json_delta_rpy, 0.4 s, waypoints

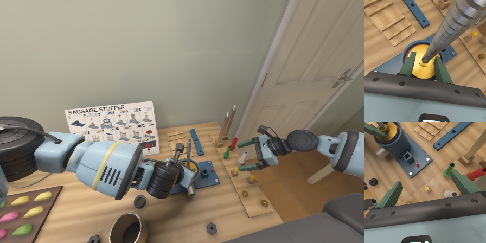R 427 -330 907, 33 58 -75, 87 -50 1, 110. L 435 -95 882, 47 -47 -74, -71 -70 0, 42. Base. Head -12 40. Camera 179 -18 1361, 75 -16 -64, -21 -98 0

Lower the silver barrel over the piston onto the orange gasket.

{"right": {"position": {"x": 13.3, "y": 25.0, "z": 35.3}, "rotation": {"roll": 0.0, "pitch": 0.0, "yaw": 0.7}}, "left": {"position": {"x": -12.2, "y": 23.1, "z": 19.9}, "rotation": {"roll": 0.0, "pitch": 0.0, "yaw": 0.7}}, "base": {"forward": -0.1, "left": 0.2, "turn_left": 0.0}, "head": {"pan": -0.1, "tilt": -0.1}}
